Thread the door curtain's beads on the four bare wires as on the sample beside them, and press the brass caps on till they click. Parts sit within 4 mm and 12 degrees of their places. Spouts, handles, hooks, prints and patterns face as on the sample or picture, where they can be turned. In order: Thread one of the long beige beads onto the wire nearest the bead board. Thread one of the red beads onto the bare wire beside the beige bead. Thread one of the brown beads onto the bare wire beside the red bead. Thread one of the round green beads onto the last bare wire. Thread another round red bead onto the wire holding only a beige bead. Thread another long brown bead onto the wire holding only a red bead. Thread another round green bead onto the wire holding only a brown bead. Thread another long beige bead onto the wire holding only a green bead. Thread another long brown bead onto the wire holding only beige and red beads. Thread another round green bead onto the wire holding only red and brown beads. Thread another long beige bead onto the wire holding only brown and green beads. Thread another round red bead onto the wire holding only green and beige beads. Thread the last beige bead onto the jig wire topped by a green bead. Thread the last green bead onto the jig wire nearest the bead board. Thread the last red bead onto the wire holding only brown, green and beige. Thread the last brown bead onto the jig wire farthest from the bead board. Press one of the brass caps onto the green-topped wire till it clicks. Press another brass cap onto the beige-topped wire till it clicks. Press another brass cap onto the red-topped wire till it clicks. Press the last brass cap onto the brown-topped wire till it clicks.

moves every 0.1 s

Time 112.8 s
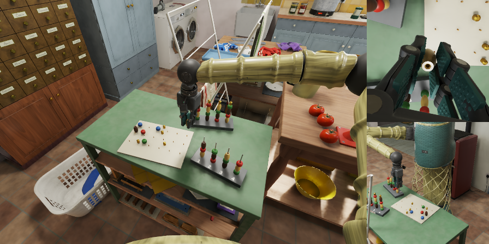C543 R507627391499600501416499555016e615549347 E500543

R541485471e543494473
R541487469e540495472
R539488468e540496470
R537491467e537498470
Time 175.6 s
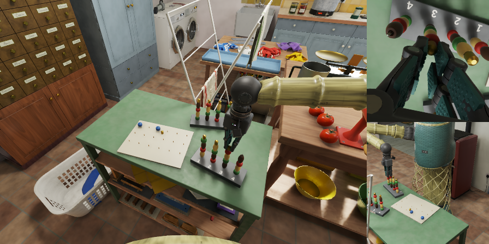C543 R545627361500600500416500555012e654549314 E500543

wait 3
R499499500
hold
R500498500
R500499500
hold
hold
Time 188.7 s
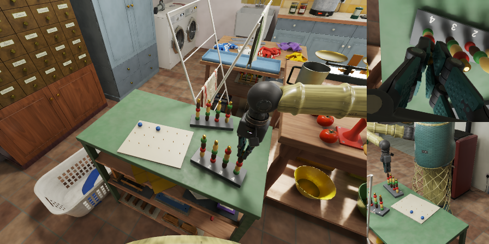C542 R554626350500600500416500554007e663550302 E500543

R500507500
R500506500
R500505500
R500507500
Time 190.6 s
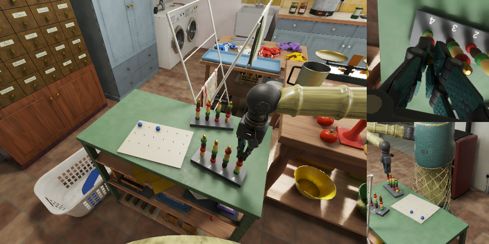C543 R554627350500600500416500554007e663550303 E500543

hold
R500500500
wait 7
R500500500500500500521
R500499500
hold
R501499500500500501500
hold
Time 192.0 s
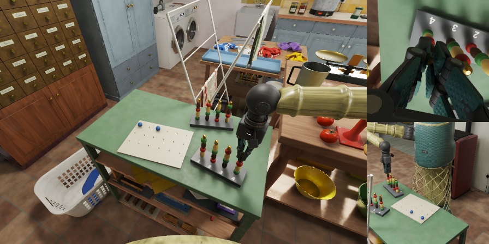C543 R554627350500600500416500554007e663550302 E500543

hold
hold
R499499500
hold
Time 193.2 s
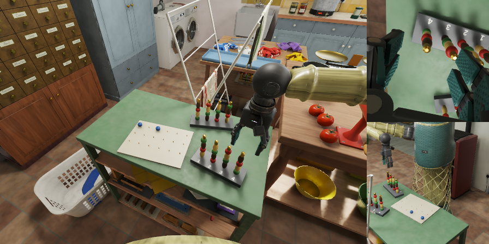C543 R552609347499600500416499554070e662542299 E500543

R489469485
R492480488
R495491493
hold
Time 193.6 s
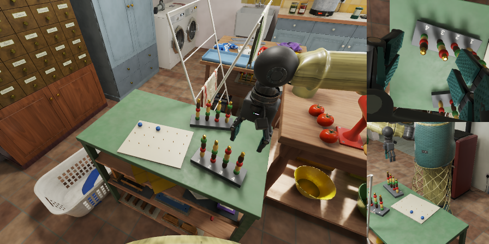C542 R549600342500600500416499554070e661538299 E500543

hold
hold
R500500500
hold
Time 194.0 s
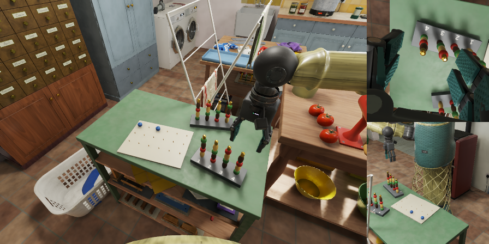C543 R549600342500600500416500554070e661538299 E500543

hold
hold
hold
hold
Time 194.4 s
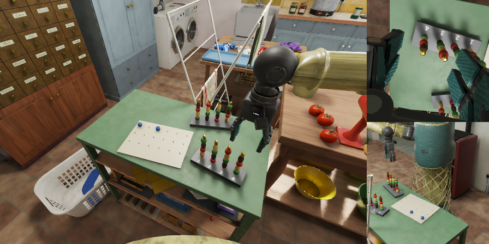C543 R549600342500600500416500554070e661538299 E500543

hold
hold
hold
hold
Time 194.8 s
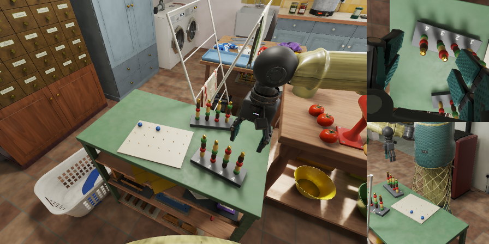C543 R549600342500600500416500554070e661538299 E500543

done
